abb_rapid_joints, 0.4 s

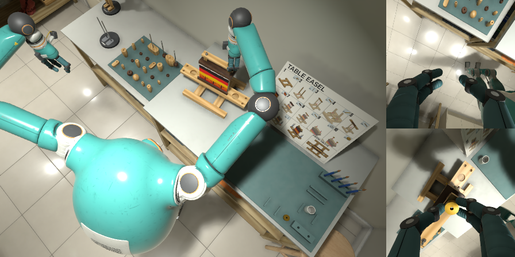R joints 130 59 -88 67 -69 100 13, 592 -219 284, 0 0 -100, -92 -39 0, 18, tips 0 -18 145, 12 17 146, -12 18 146. L joints 80 121 -36 110 -59 103 -67, 341 441 301, 0 0 -100, 0 -100 0, 30, tips 0 25 146, 12 -23 147, -12 -23 147. Torso joints 417. Base. Camera -25 -278 1102, 33 13 -93, 32 -95 -2
T_ROB_R: MoveAbsJ [129.9,59.0,-87.5,66.6,-69.5,100.0,13.2], vmax, fine, tool0;
T_ROB_R: g_MoveTo 18.3;
T_ROB_R: Set_thumb [0.0,-17.8,145.3];
T_ROB_R: Set_index [11.5,17.5,145.8];
T_ROB_R: Set_middle [-11.5,17.7,146.3];
T_ROB_L: MoveAbsJ [79.5,121.1,-35.5,110.2,-58.7,103.5,-66.9], vmax, fine, tool0;
T_ROB_L: g_MoveTo 30.5;
T_ROB_L: Set_thumb [0.0,24.5,145.8];
T_ROB_L: Set_index [11.5,-23.0,146.8];
T_ROB_L: Set_middle [-11.5,-23.1,146.8];
Set_torso [416.9];
Set_base [0.0,0.0,0.0];

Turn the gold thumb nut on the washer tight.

T_ROB_R: MoveAbsJ [132.4,59.7,-92.0,67.1,-66.3,98.0,67.4], vmax, fine, tool0;
T_ROB_R: g_MoveTo 3.2;
T_ROB_R: Set_thumb [0.0,-15.0,144.4];
T_ROB_R: Set_index [11.5,15.9,145.2];
T_ROB_R: Set_middle [-11.5,14.2,145.4];
T_ROB_L: MoveAbsJ [79.6,121.2,-35.4,110.1,-58.6,103.6,-66.9], vmax, fine, tool0;
T_ROB_L: g_MoveTo 30.3;
T_ROB_L: Set_thumb [0.0,25.1,146.1];
T_ROB_L: Set_index [11.5,-22.8,147.0];
T_ROB_L: Set_middle [-11.5,-22.8,147.0];
